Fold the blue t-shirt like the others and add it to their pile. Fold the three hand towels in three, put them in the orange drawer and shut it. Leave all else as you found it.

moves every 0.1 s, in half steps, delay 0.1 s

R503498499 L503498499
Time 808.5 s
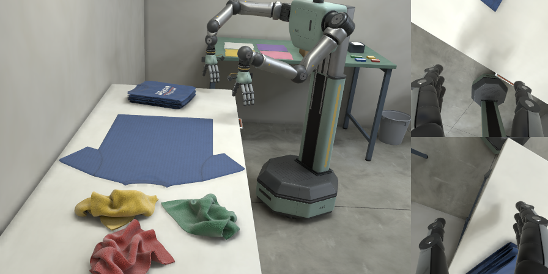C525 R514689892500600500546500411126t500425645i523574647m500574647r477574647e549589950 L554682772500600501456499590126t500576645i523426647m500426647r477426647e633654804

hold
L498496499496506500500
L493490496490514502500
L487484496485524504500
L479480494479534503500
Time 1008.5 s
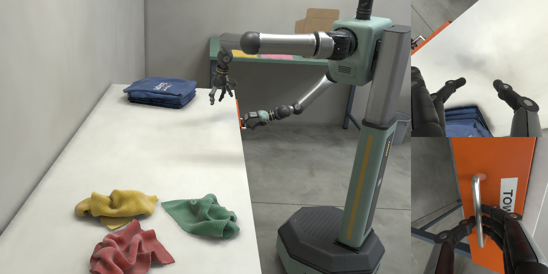C525 R567734819406534502466406500004t500488644i523509646m500509646r477509646e691660831 L522681759489599508440500420050t500535645i523398629m500467646r477397629e552591684

R542496498
R544496499
R544496499
R544496499
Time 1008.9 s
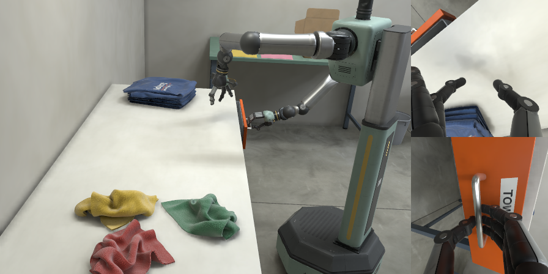C525 R575734819406534502466406500004t500488644i523509646m500509646r477509646e698659833 L522681759489599508440500420050t500535645i523398629m500467646r477397629e552591685

R543496497e524492515
R543496497
R543496497
R543496497
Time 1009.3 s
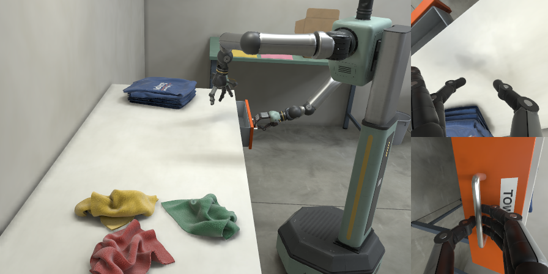C525 R584734818406534502466406500004t500488644i523509646m500509646r477509646e704658836 L522681759489599508440500420050t500535645i523398629m500467646r477397629e552591685

R544496499
R542496498
R539496498
R536496498
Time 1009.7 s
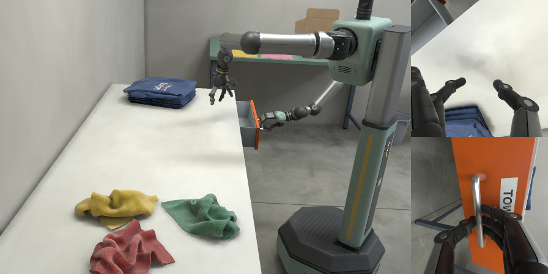C525 R593734818406534502466406501004t500488644i523509646m500509646r477509646e711657838 L522681759489599508440500420050t500535645i523398629m500467646r477397629e552591685

R530496497
R526496498
R520496497
R516496498
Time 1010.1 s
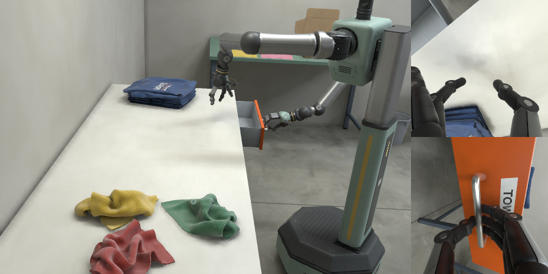C525 R597734818406534502466406501004t500488644i523509646m500509646r477509646e714656838 L522681759489599508440500420050t500535645i523398629m500467646r477397629e552591685

hold
hold
hold
R509496498
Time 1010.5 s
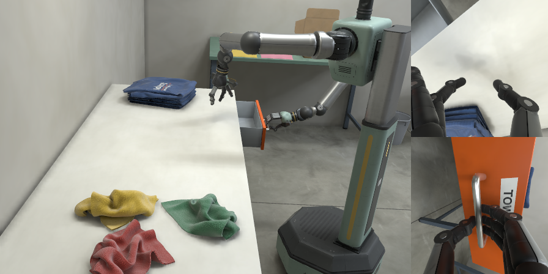C525 R599735818406534502466406500003t500488644i523509646m500509646r477509646e715656839 L522681759489599508440500420050t500535645i523398629m500467646r477397629e552591685

R513496498
R516496498
R520496497
R526496498
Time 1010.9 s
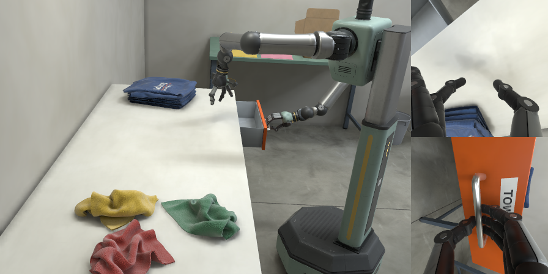C525 R601734818406534502466406500003t500488644i523509646m500509646r477509646e716656839 L522681759489599508440500420050t500535645i523398629m500467646r477397629e552591685

R529496498
R533496497
R534494499
R536496498e514490509
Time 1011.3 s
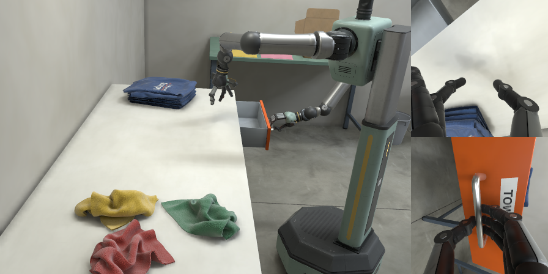C525 R607734818406534502466406501003t500488644i523509646m500509646r477509646e721654840 L522681759489599508440500420050t500535645i523398629m500467646r477397629e552591685

R536496498
R536496498
R536496498
R536496498
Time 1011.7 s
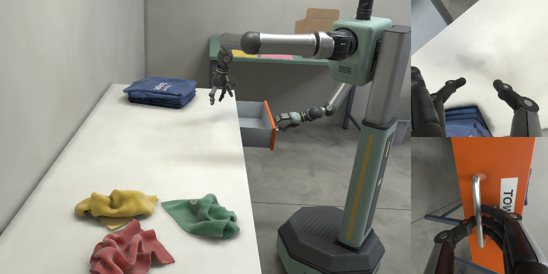C525 R613735818406534502466406501003t500488644i523509646m500509646r477509646e723653840 L522681759489599508440500420050t500535645i523398629m500467646r477397629e552591685

R536496498
R536494498
R536494498
R533496497
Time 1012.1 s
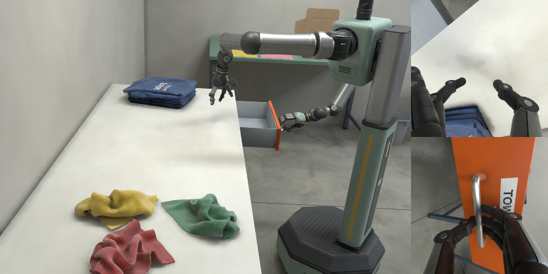C525 R620735818406534502466406501003t500488644i523509646m500509646r477509646e728652841 L522681759489599508440500420050t500535645i523398629m500467646r477397629e552591685

R530496497
R526494498
R523494497
R518496497
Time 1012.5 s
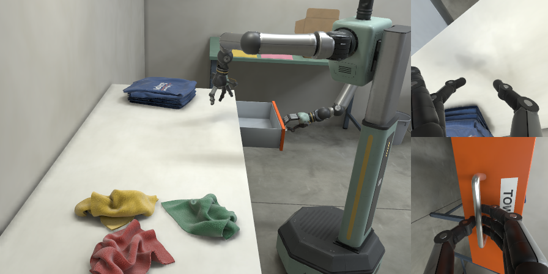C525 R625735818406534502466406501003t500488644i523509646m500509646r477509646e731650841 L522681759489599508440500420050t500535645i523398629m500467646r477397629e552591685

R513496498
hold
hold
hold
R509494498
